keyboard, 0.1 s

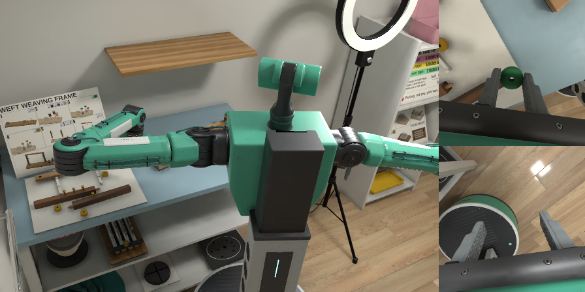R 580 1144 1413, 0 100 0, 100 0 -9, 76. L -282 1027 1324, -1 100 0, 98 1 -20, 31. Base. Camera 1151, 3 58 81, 100 -5 0

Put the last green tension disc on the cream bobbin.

L> d19 w19 x31
